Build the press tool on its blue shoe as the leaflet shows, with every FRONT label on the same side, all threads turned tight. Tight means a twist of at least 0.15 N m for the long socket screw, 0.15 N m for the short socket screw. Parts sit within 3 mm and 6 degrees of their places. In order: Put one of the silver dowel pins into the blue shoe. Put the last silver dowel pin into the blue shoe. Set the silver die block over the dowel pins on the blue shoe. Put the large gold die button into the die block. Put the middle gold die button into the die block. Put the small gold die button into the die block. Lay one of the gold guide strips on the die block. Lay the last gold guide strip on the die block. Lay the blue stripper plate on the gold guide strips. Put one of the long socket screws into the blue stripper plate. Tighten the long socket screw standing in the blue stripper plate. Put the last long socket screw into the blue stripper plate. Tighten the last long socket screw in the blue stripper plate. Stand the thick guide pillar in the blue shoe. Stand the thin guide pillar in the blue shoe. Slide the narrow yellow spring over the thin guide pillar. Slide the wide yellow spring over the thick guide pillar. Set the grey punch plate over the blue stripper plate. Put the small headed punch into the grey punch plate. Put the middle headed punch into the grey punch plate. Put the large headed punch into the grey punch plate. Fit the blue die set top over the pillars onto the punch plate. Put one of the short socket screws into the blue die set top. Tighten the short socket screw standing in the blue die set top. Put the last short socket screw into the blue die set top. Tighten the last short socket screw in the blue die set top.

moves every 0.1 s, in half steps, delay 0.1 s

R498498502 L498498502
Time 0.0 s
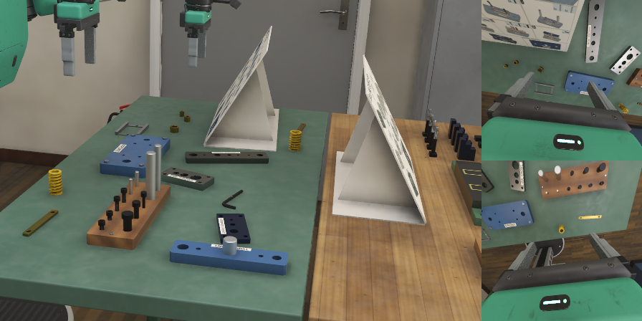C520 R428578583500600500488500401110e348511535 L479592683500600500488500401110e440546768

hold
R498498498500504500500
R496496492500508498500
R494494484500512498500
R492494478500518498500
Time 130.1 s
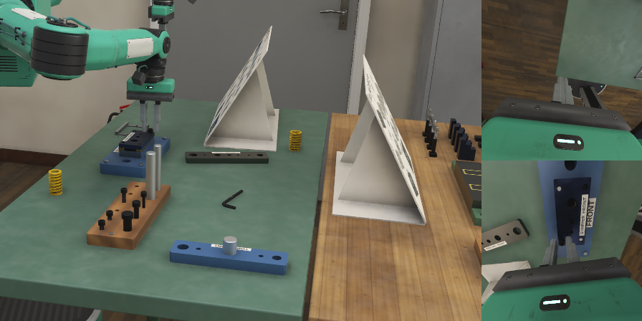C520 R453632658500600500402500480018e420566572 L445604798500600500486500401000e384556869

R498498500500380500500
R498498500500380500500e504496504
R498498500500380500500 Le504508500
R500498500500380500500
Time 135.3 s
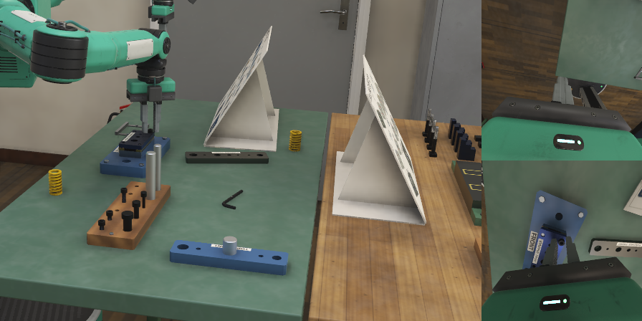C520 R453632658499600500583501556018e420567572 L445604798500600500486500401000e384557869

R498498500500380500500
R498500500500380500500e504498502
R498498500500380500500
R498498500500380500500
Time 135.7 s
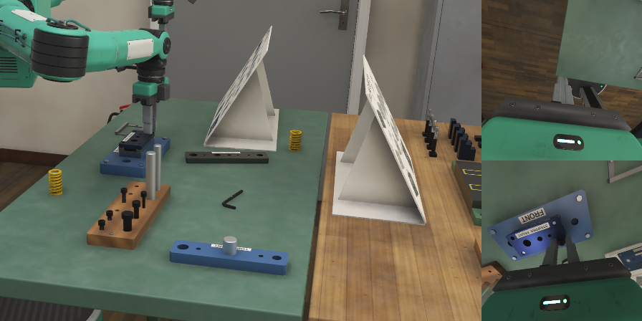C520 R453632658499600500510500599018e420567572 L445604798500600500486500401000e384557869

R498498500500380500500e504496498
R498498500500380500500
R498498500500380500500
R498500500500380500500e502498500
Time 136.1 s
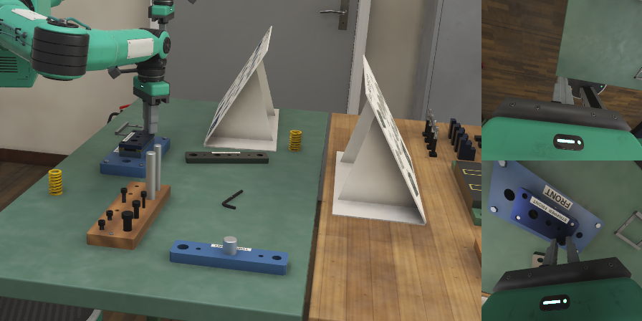C520 R453632658500600500430500571018e420566572 L445604798500600500486500401000e384557869

R498498498502380500500
R498498500502380500500
R498500500500380500500e504498500
R498498500500380500500
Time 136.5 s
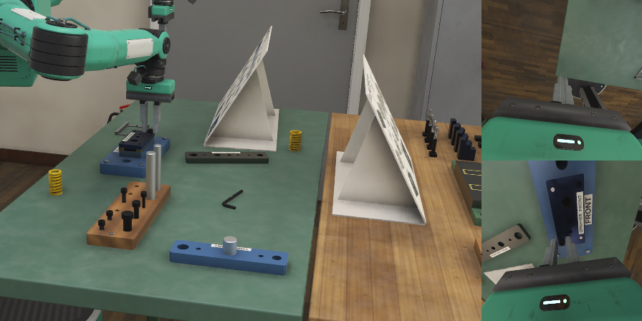C520 R453633658500600500400500491018e420566572 L445604798500600500486500401000e384556869

R498498500500380500500
R498498500500380500500e504496502 Le502498498
R498498500500380500500
R498498500500380500500
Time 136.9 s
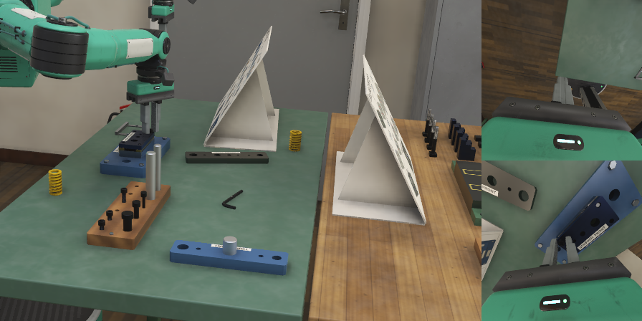C520 R453632658500600500444500417018e420565572 L445604798500600500486500401000e384556869

R498498500500380500500e504498504
R498498500500380500500
R500498500500382500500
R498500500500392500500e502496502
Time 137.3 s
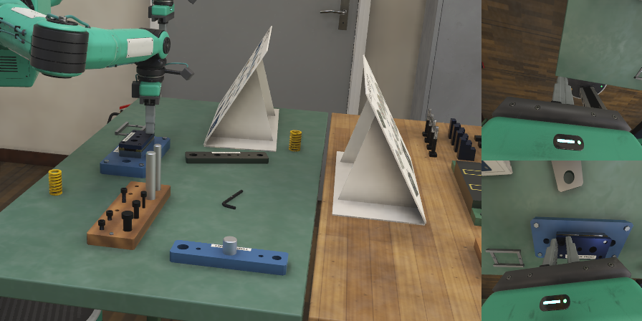C520 R453632658499600500527500404018e420565572 L445604798500600500486500401000e384556869

R498500500500412500500
R498498500500448500500
R498498500500480500500
hold
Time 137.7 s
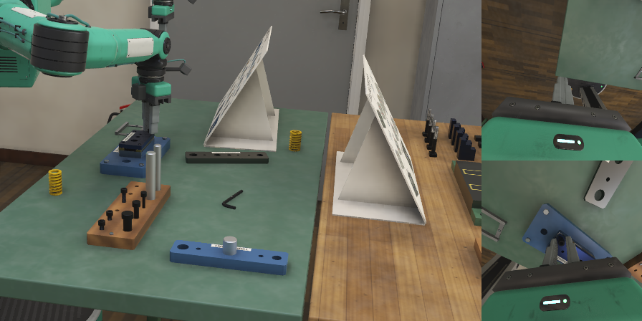C520 R453632658499600500565501424018e420565572 L445604798500600500486500401000e384556869

hold
R498498500500502498482
hold
R498498500500500500500
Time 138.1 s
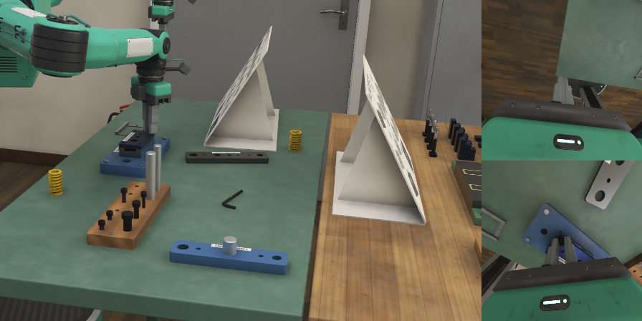C520 R453632658500600501564500423012e420565572 L445604798500600500486500401000e384556869

hold
R498498500500506500500
R498498500500536500500
R498498500500570500500
R498498500500596500500e502498502
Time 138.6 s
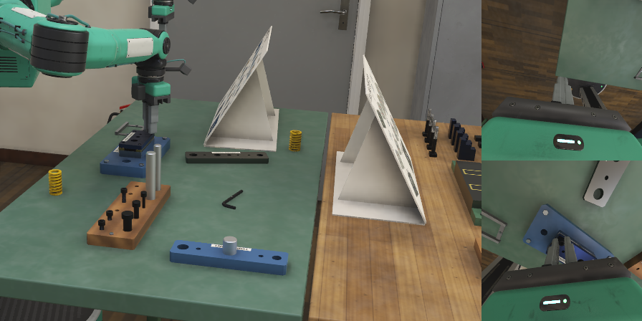C520 R453632658500600500550501413012e420565572 L445604798500600500486500401000e384556869

R498498500500612500500
R498498500500618500500
R498498500500620500500
R498498500500620500500e504500504
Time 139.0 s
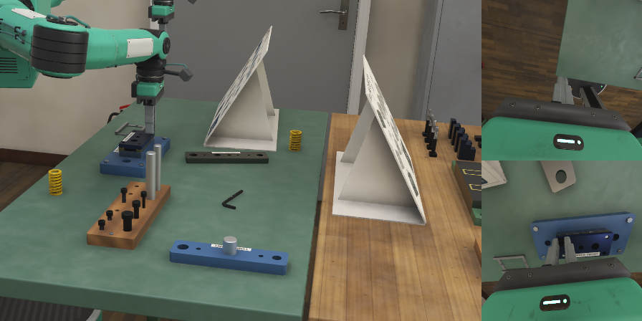C520 R453632658500600500472500404012e420566572 L445604798500600500486500401000e384556869

R498498500500620500500
R498498500500620500500
R498498500500620500500e504502502
R498498500500620500500
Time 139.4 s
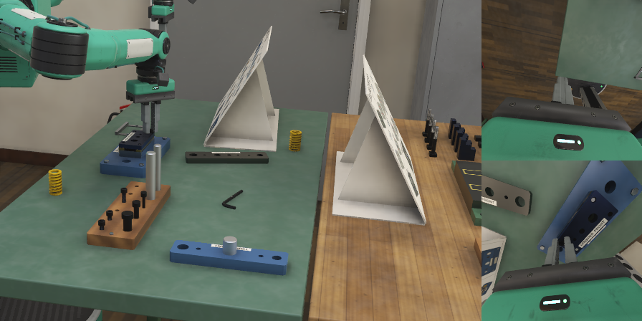C520 R453633658500600500408500461012e420566572 L445604798500600500486500401000e384556869

R498498500500620500500
R498498500500620500500e504500500
R500498500500620500500
R500498500500620500500
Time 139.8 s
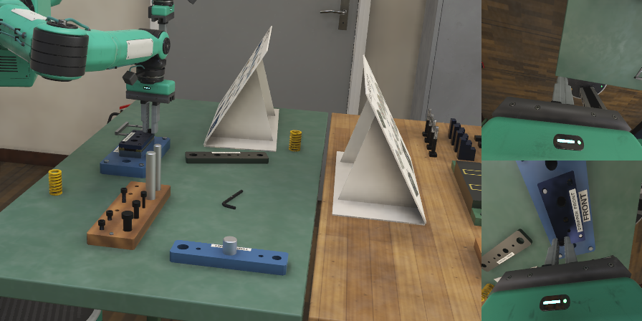C520 R453633658500600500411500546012e420566572 L445604798500600500486500401000e384556869

R500498500500620500500e504500500
R500498500500620500500
R500498500500620500500
R500498500500620500500e504500502
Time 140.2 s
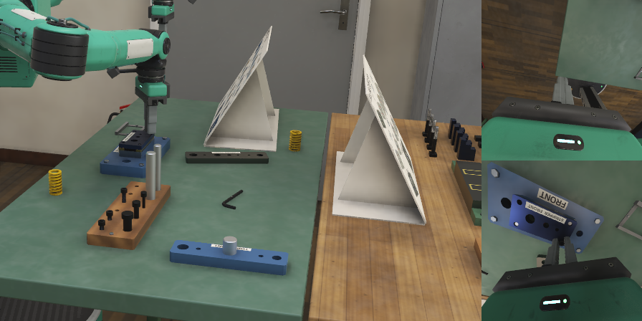C520 R452633658499600500479500598012e420567572 L445604798500600500486500401000e384556869

R500498500500620498500
R500498500500620498500
R500498500500620500500
R500498500500620500500e502502500
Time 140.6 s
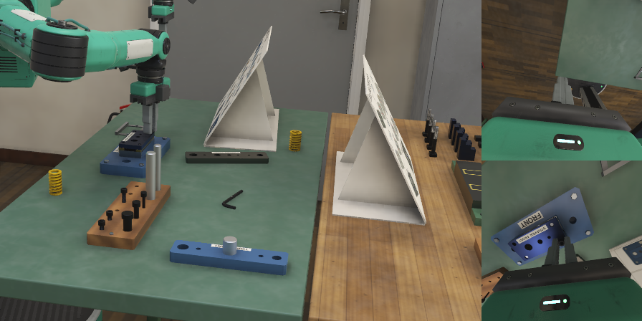C520 R452633658500600500562500578012e420568572 L445604798500600500486500401000e384556869

R500498500500618500500
R500498500500608500500
R500498500500588500500e502500500
R500498500500552500500
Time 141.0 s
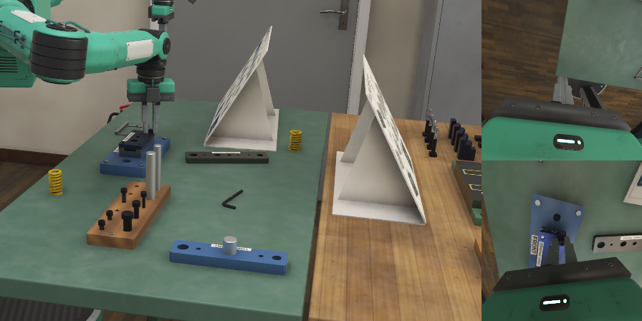C520 R453633658499600500600500508012e420568572 L445604798500600500486500401000e384556869

R498498500500520500510
R498498500500504500506
hold
hold
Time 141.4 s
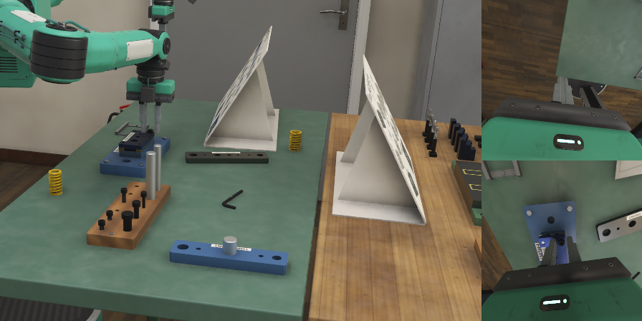C520 R453633658500600501600501493018e419568572 L445604798500600500486500401000e384556869

R498498500500494500500
R498500500500466500500
R498500500500432500500
R498498498500406500500e504492502
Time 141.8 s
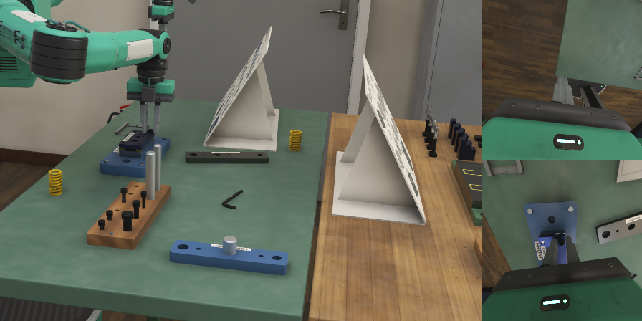C520 R453633658499600501600501510018e420568572 L445604798500600500486500401000e384556869

R498498498500392500500
R498498500500388498500
R498500500500386498500
R498498500500386500500
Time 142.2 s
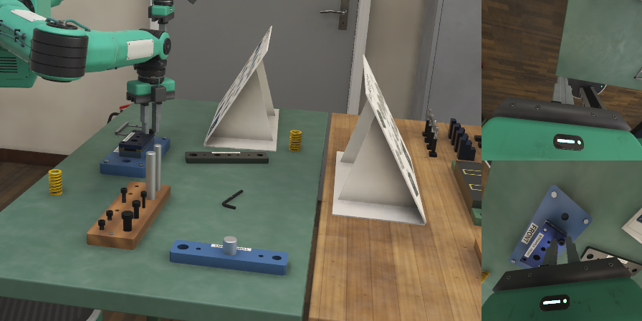C520 R453633658500600500564500577018e420567572 L445604798500600500486500401000e384556869

R498498500500384500500e504496502
R498498500500384500500
R498498500500386498500
R498498500500386500500e504496500
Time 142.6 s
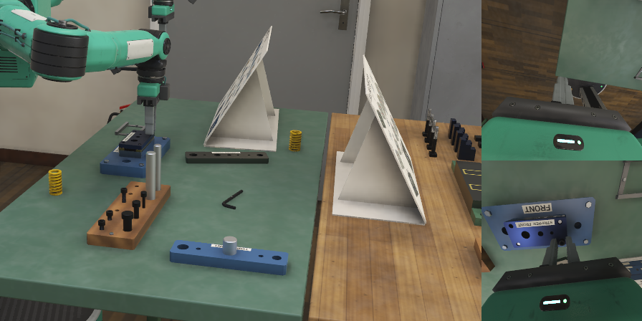C520 R453633658499600500485500599018e420567572 L445604798500600500486500401000e384556869

R498498500500386500500
R498498500500386500500
R498498500500386500500e504498502
R498498500500384500500
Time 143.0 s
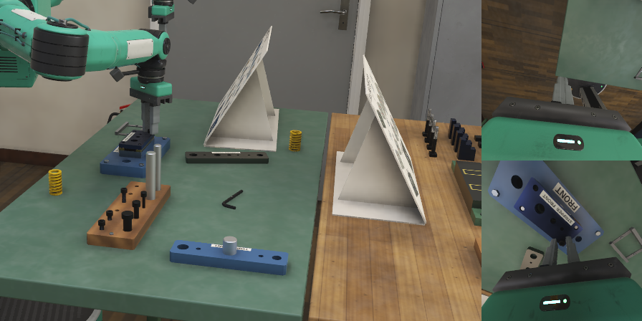C520 R453633658500600500416500555018e420566572 L445604798500600500486500401000e384556869

R498498500500384500500
R498500500500386500500e502496502 Le502498498
R498498500500386500500 Le504506498
R498498500500386500500
